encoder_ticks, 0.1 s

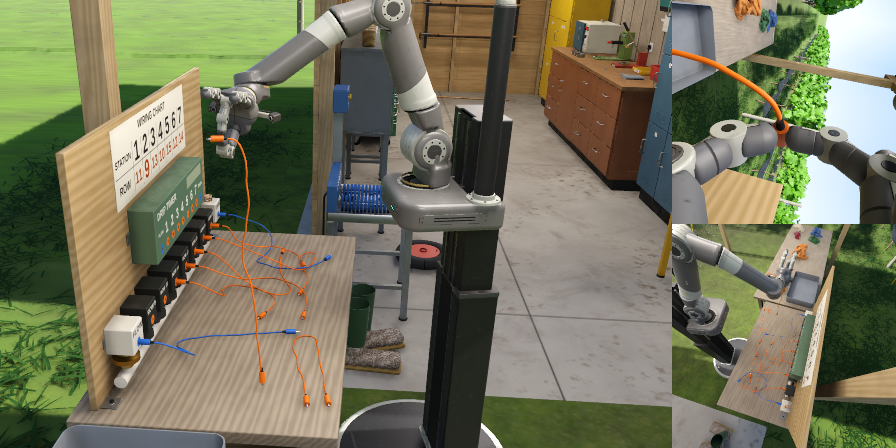R joints -6 14 -2 111 -66 -79 74, 613 295 623, 28 94 -21, -3 23 97, 6, tips 0 -18 159, 30 98 175, 0 11 160, -30 98 175. Torso joints 944. Base. Camera 589 1739 1005, -15 -91 -38, -99 15 3
1984,2208,2029,3311,1299,1154,2886,6,0,-18,159,30,98,175,0,11,160,-30,98,175,944,0,0,2048

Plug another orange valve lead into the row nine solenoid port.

1963,2221,2039,3315,1313,1190,2850,0,0,4,143,30,97,175,0,-20,136,-30,97,175,943,0,0,2048
